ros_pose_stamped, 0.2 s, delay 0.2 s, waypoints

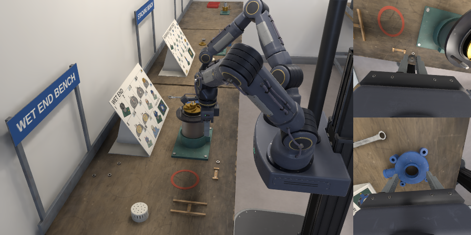R 423 -407 80, 0 0 -100, -99 10 0, 76. L 369 60 169, 0 0 -100, 10 -99 0, 21. Base. Camera 268 1134 888, 17 -84 -52, -98 -18 -3
right_pose: {position: {x: 0.4228, y: -0.4068, z: 0.0805}, orientation: {x: -0.670, y: 0.742, z: 0.002, w: 0.001}}
right_gripper: {position: 0.0760}
left_pose: {position: {x: 0.3688, y: 0.0600, z: 0.1688}, orientation: {x: 0.999, y: 0.051, z: 0.001, w: 0.002}}
left_gripper: {position: 0.0208}
base: {forward: 0.0000, left: 0.0000, turn_left: 0.000}

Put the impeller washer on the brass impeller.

right_pose: {position: {x: 0.4228, y: -0.4070, z: 0.0808}, orientation: {x: -0.669, y: 0.743, z: 0.000, w: 0.001}}
left_pose: {position: {x: 0.4227, y: -0.0114, z: 0.2388}, orientation: {x: 0.999, y: 0.044, z: -0.002, w: 0.000}}
left_gripper: {position: 0.0182}
base: {forward: -0.0001, left: -0.0001, turn_left: 0.000}
